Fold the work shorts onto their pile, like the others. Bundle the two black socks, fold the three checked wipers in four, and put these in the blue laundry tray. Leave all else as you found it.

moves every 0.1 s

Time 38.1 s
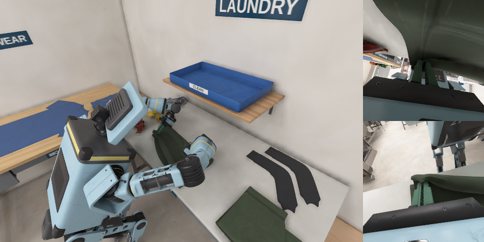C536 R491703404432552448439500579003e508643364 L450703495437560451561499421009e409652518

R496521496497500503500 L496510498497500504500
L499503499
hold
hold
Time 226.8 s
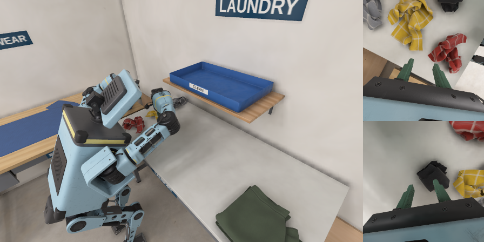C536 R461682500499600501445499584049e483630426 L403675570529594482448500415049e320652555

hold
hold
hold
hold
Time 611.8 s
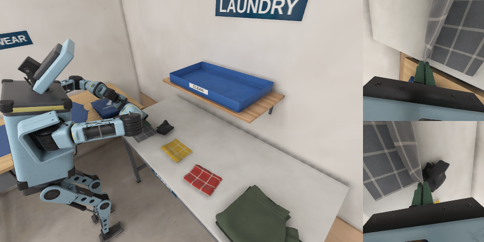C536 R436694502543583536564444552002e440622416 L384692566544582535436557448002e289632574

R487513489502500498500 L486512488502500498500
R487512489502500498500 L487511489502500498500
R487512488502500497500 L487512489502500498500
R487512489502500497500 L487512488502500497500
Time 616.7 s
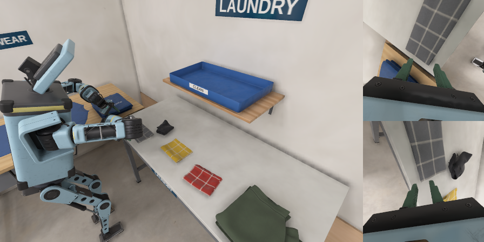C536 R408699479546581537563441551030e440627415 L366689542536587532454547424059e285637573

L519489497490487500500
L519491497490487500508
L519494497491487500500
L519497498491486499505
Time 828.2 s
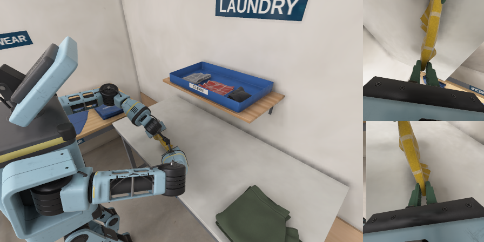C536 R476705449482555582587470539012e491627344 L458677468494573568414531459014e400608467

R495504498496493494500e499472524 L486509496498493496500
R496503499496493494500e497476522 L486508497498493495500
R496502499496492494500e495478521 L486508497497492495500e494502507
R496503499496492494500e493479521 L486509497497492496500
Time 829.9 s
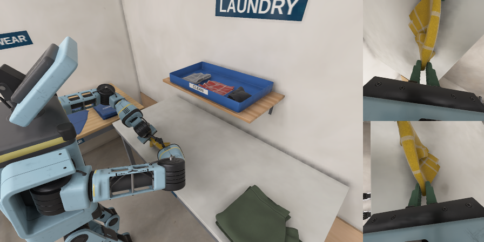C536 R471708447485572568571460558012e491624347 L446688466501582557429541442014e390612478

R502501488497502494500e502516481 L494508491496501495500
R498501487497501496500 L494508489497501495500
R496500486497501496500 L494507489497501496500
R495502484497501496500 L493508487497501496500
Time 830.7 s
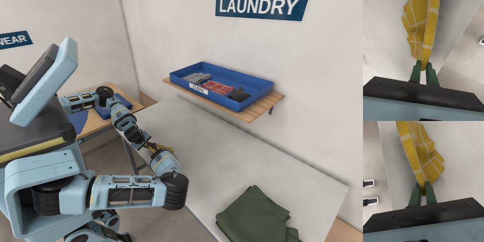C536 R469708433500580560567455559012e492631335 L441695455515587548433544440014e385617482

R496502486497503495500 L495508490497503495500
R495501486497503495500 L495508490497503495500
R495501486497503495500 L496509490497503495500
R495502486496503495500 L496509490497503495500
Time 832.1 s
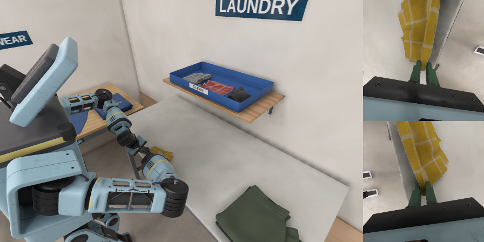C536 R465709424512583554566453558012e491634332 L438700449528587540434548442014e380622484

hold
hold
R499501495499501498500 L500503497499501498500
R497501489497503496500 L499506493497503496500
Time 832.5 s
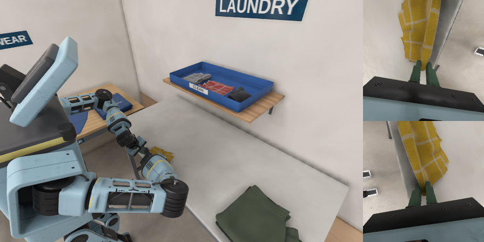C536 R465710423515584552566452558012e491635331 L438701448530587539434548442014e380623484

R496501488497503495500 L497507492497503496500
R495501489497503495500 L497507492497503496500e495503502
R495502490497504496500 L497508493497503496500
R495502490497504496500e499501506 L498509494497503496500
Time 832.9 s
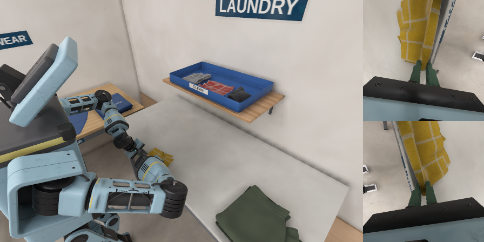C536 R463710418523585548566451557012e490636332 L437705445537587533434550443014e377625485

R495502490496503496500e499501507 L497509494496503496500
R495502491496503496500 L496509495496504496500
R494503492496503496500 L496509495496504496500
R494504492496503496500 L497510495497503497500
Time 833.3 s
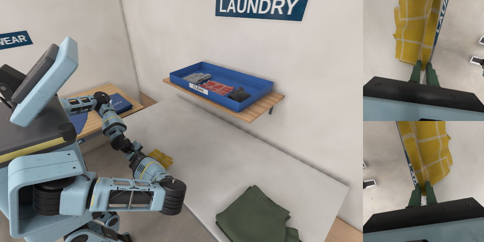C536 R460711414530586541565450557012e490638335 L435709443543586526434550444014e373628487

R497502495 L498506497498502498500
hold
hold
R500500500
R501500501 L500500500500499500500
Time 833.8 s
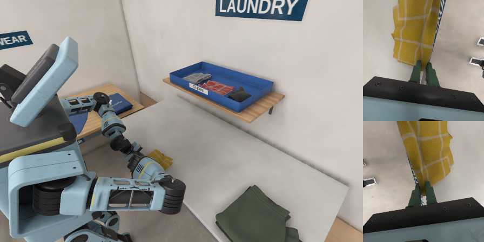C536 R460711413531586540565450557012e489638336 L435710442545586524434550444014e371629487

R506499505500495501500 L501500500500495501500
R511498509500491501500 L503499500500490501500
R514498511500489501500 L504499500500488501500
R514498511499488501500 L503500500499488501500
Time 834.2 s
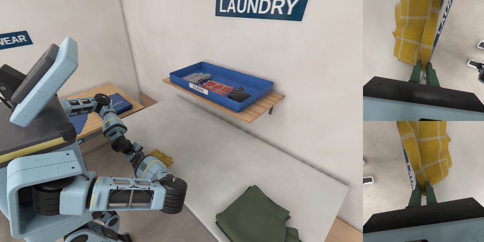C536 R464711417526586543559451564012e491635335 L436709442541587529441549436014e374631485

R513498511499488501500 L504499500499488501500
R513499512499489501500 L505499500499489501500e510502493
R514500512499489501500 L505500499499489501500
R513499512499489501500 L506500499499489501500
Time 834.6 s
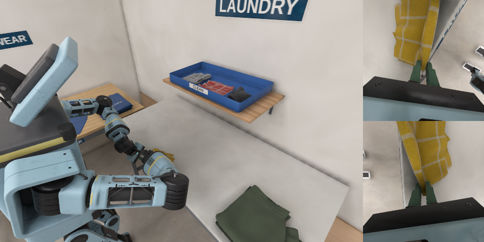C536 R469711421517588545548453574012e493629335 L438709442534588534453547426014e377633482

R513499511499489500500e503484507 L505500498499489501500
R513499511499489500500 L506500498499489501500
R512499512499488501500 L506500498499488501500
R511500511498488501500 L506501497499488501500
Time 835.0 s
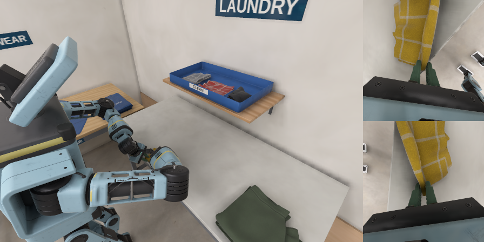C536 R475711426508589546535455582012e494623339 L440709441527589538466545418014e381635478

R512499511499489500500 L506500497499489500500
R511499511499489500500 L506500497499489500500
R510500511499488500500 L506500496499488501500
R510499511499488500500 L506500495499488501500
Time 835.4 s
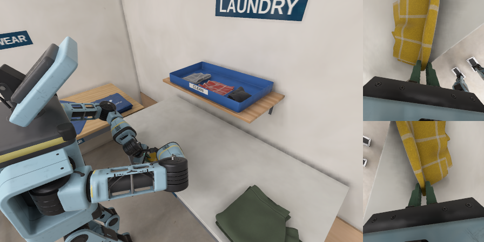C536 R480710431499589545520456588012e493618344 L443709439519590540481544412014e384638473

R510499510498489500500 L506500495499488500500
R509499510499490500500 L505500496499489500500
R506500506500493500500 L503501497
Re499498503 L500501499499498501500
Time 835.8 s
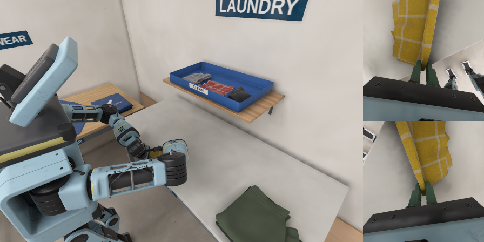C536 R483710435492590543507457590012e492618347 L445709438513590541494542410013e387640469

hold
hold
R501501504498496499500 L501501497500495500500e505500497
R502500508497490499500 L503501495499490500500
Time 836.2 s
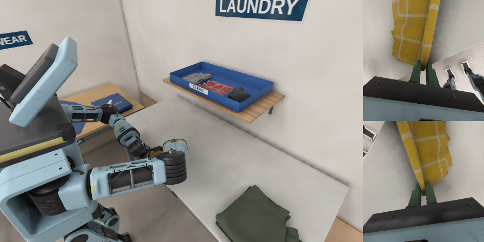C536 R483710436491590542504458591012e492617349 L446709437512590541497542409013e388640469

R501500509498488500500 L504501494498488500500
R501499509498487500500 L505500493498488500500
R501500508498487499500 L506500492499488500500
R500500507498487499500 L506500492499487500500
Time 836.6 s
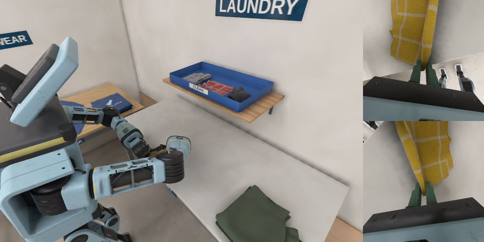C536 R484710440484592537486461591012e490621353 L448709434504591540514540409013e391642464

R501500506498488499500 L506500492498487500500
R501500506498488499500 L507500491498488499500
R500500505498487499500 L507500491498488499500
R499500504498487499500 L507500490499488500500
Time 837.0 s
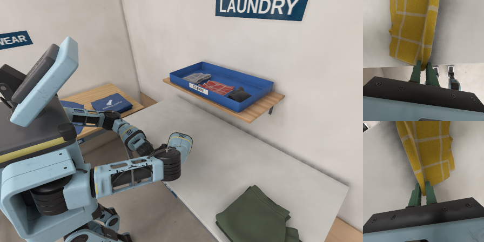C536 R484710442478593530468464588012e487624358 L451709430497592538532537413013e394644458

R498501503499488499500 L507500490499488500500
R497501503499488499500 L507500490499488499500
R497500503499488499500 L506500490499487499500
R497499502499488500500 L505500491499488499500
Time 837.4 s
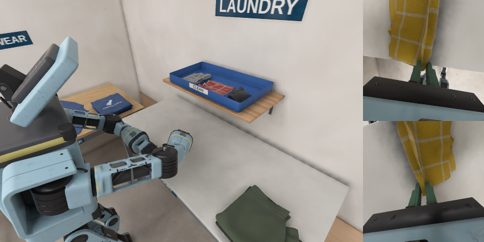C536 R483710444474594524452466581012e483626362 L453709426490593535549535420013e397646451

R498500500499493500500 L503500494499493499500
hold
hold
R500500501500500500500
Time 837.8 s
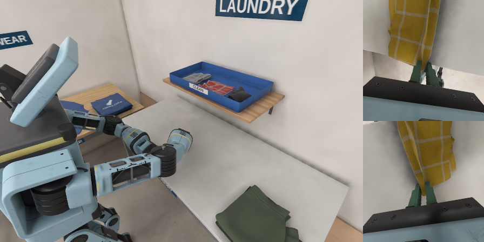C536 R483710444473594522447467578012e482626363 L454709424489593534554534423013e398646450

hold
hold
R499501498500498500500 L501500498500499500500
R498501497501496500500 L501499495500497500500
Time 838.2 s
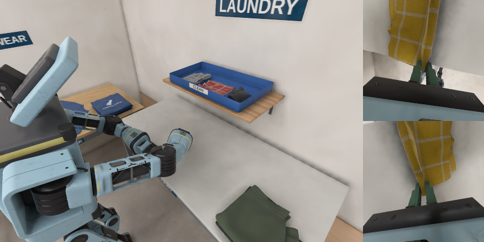C536 R482710444472594521446467577012e482627364 L454709424489593534554534423013e398646449

R497501497501496500500 L501499494500496501500
R497500498500496500500 L501500495500497501500
R498500499 L501500497500498500500e502497498
L500500499
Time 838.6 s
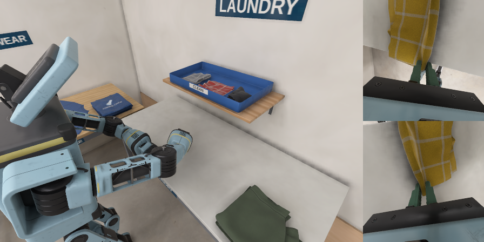C536 R481711443471594520442466574012e482627363 L454709422487593534558535426013e399646447

hold
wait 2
L500500500
R501500500
hold
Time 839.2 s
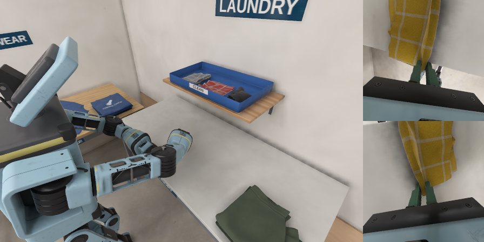C536 R482711443471594520442466574012e482627363 L454709422487593534558535426013e399646447

hold
hold
R500499500500500501511 L500500499500500500510
R500499500500500501516 L501500498499500499514
R502499498 L503500497
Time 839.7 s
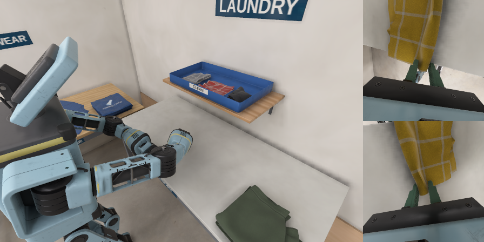C536 R481710443470593520442465574028e482627363 L455709421487594533558534426027e399646447

R503499496 L504499497500500500500
R505498495 L504498495
R505497495 L505497495
R505495495 L505495495
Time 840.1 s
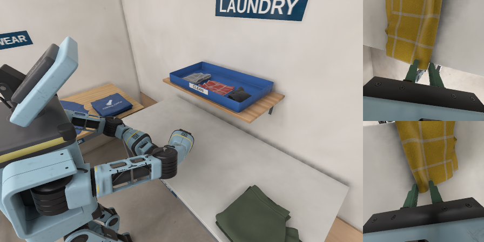C536 R483710441471593520442466574028e484626361 L456708420487594533558534426027e401645445

R505493495 L505493495
R504490495 L504490495
R503488496 L504487495500501500500
R503485496500502500500 L502484497500503500500
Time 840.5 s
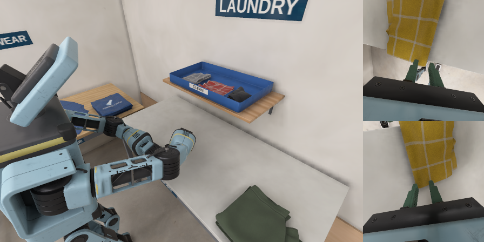C536 R485705439471593521442466574028e486624358 L458704417488594533558534426027e403643443

R502482496500505500500 L500482500500505500500
R502478495500509500500 L496479505500508500500e500487516
R501477495500511500500e510480487 L493478508500510500500e500480522
R501486497500507500500e506486492 L495486506500507500500e500485516
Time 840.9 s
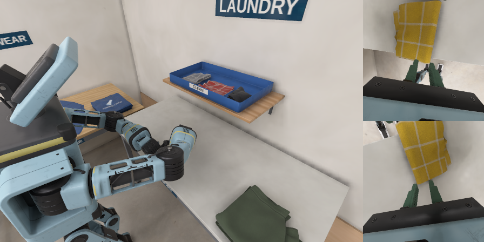C536 R486696437474593524451466580028e490616353 L457695419492594534549534420027e403638449

L498496502
hold
hold
R500499500 L500499500
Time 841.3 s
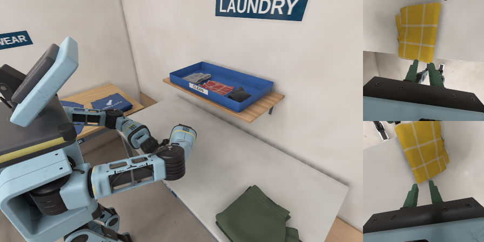C536 R486695437474593525453465581028e491615352 L457694419492594534547534418027e403636451

hold
R499500497500504501503 L497500501500504500503
R499500491500510501500 L491500503500511500500e497490514
R498500487499514501500 L487500505501515499500e494486520
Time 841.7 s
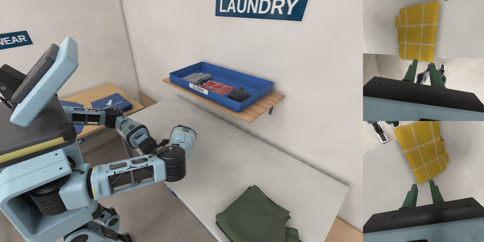C536 R486695435475593526459465584031e492615349 L455694420495594535541534415030e402635454

R496499487499516502500 L486500507501516499500e491491520
R494500488500516502503 L487501506500516499504
R493501488500516502500 L488501507500517499500
R493500489500516501500 L489500507500517499500
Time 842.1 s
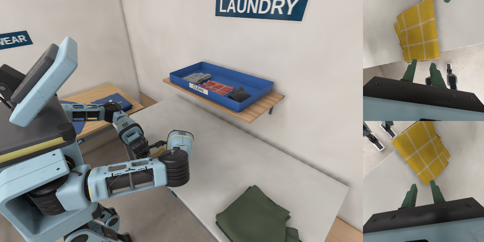C536 R483695429480593532481465592034e495611343 L449694423506593536519534408034e398632462

R492500489499515501500 L489500507500516499500
R490500489499515502505 L490500507500516499504
R490501489500516502500 L490500508500517499500
R489501490500516501500 L491500509501517499503
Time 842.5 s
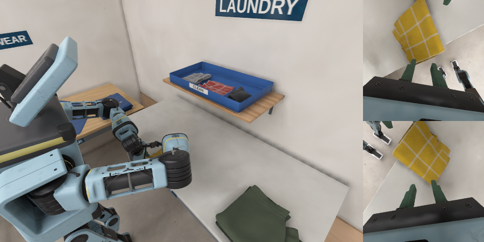C536 R479695425486593535504465594039e496607339 L445694426517593533495534406038e392630470

R489500490500516501500 L492500509501516499500
R487501490500516501505 L492500510501516499503e487490517
R484502492501516501500e501498499 L492501512501516499500e485489518
R480503494502516500503 L492502513501516499503e482491518
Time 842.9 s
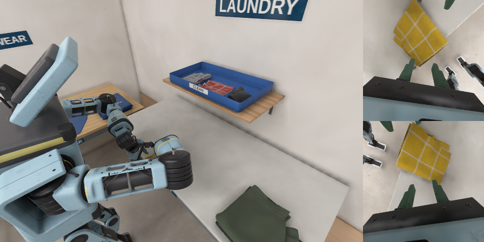C536 R473696421494592538527464590044e497605337 L442694431526592529473536411044e387626478

R477503496502516500500 L492502515501516498500e480492518
R476504497502516501504 L492504514501517498503e479493517
R476505497502516501500 L493505513501517498500e480494515
R477506496502516500500 L495505511501516498503e482494513
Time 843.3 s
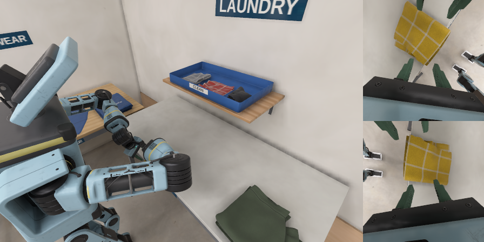C536 R463697420504591542547462579051e496611338 L438695437535591523452539421050e378623485

R479508495502516500500 L495507508501516499500e484495510
R483510493503515499509 L496510504502515498507
R487514491504514497500 L497514500504514495500
R492522492506512495505 L497521496505512494505
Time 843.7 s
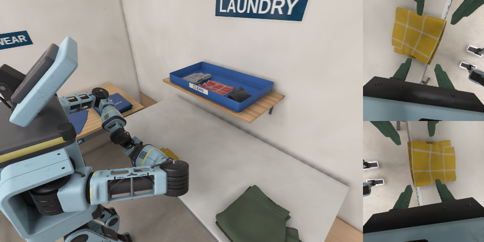C536 R456700417514589543562458567060e494622340 L437699439542589518438542434060e372623488

R497526496507508494500 L498526496506508494500
R502528501505505495500 L501527499505504495500
R507525505503502497500 L505524504503502497500
R507517505502500498500e496507503 L506517506502501498500e502507496
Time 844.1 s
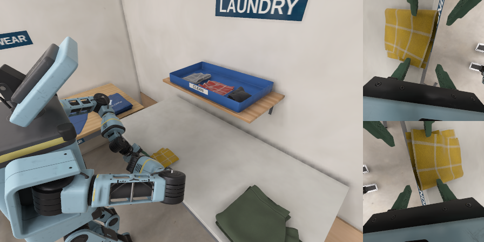C536 R455713417526584548565448555065e490634341 L437711439551584519435553445065e371631486

R503507503e499501503 L503508503
R501501501
hold
hold
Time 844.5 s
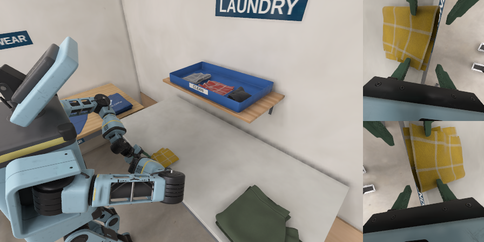C536 R456715417527583549564447555065e490634341 L438713440552583520436554445065e372632486

hold
R502500502 L502500502
R503499503500500500495 L504500503500499500495
R503499503 L504499503
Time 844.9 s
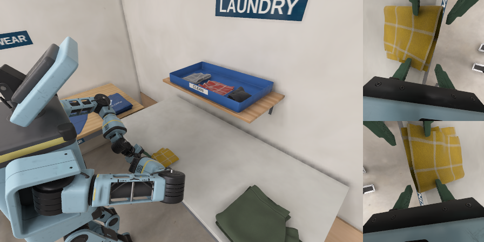C536 R457714418527583549564447555060e490634341 L439713441552583520436554445060e372632486

R502499502500500500492 L502499501500500500491
R502498501 L501499501
R501498501500500500490 L500499501500500500490
R500498500 L500498500
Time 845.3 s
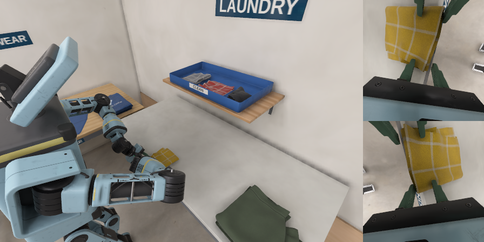C536 R458714419526583549564447555042e490633341 L439712441552583520436554445042e372631486

R499498499500500500490 L500498499500500500488
R499498499500500500490 L499498498
R498497498500500500490 L498497498500500500490
R496497497500500500490 L496496497500500500490
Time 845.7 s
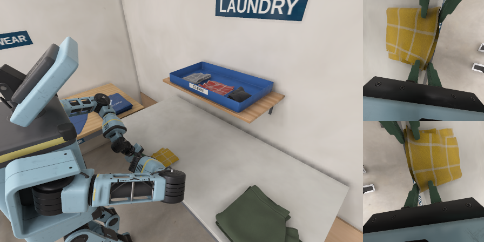C536 R457713418527583549564447555022e490633341 L439711440552583520436554445020e372631486

R496497496500500500490 L495497497500500500497
R497499497 L497499497
R499500499500500500496
R500500500500500500503
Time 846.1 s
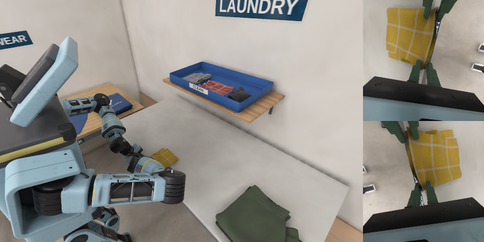C536 R456712417527583549564447555015e490633341 L438711439552583520436554445017e372631486

R500500500500500500492 L500500500500500500483
R500500500500500500491
R500500500500500500494
R500500500499500500495
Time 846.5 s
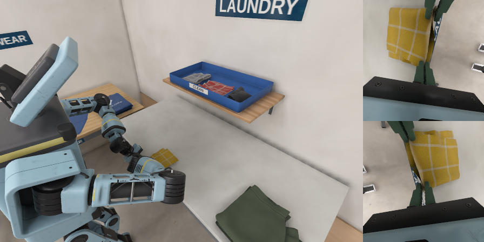C536 R456712417527583549564447555005e490633341 L438711439552583520436554445002e372631486

R500500500
hold
hold
hold
R500503499500500500490
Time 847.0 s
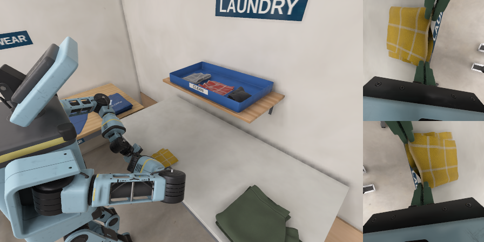C536 R456711417527583549564446555003e490633341 L438711439552583520436554445002e372631486

hold
hold
R500503499499500501500
L500499501500500500513
L501497501
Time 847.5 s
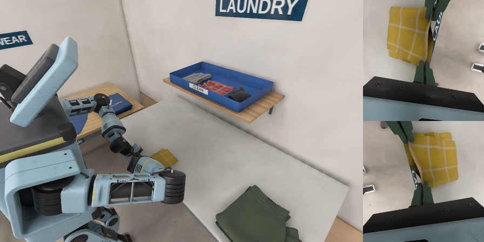C536 R456711417527583549564446555003e490633341 L438710439552583520436554445007e372631486

L501495500499500501529
L500493499500500500500
L498492498501500498530
L496494497502500497500
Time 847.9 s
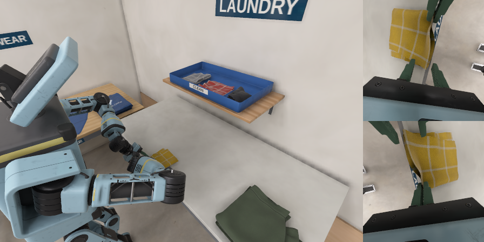C536 R456711417527583550564446555003e490633341 L437708439553583520436554445050e371630487

L496497496503500496526
L497502498504500496500
L500508499505500496504
L504511503504500496500e503508495
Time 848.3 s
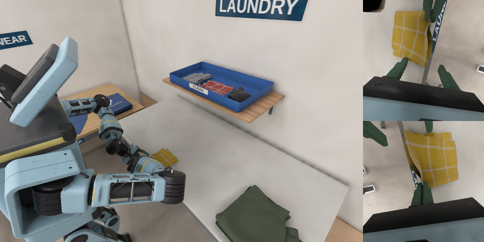C536 R456711417527583549564446555003e490633341 L436709438557578525440561448077e371633485

L506511505503500497500
L505507505
L502503501500500499500
hold
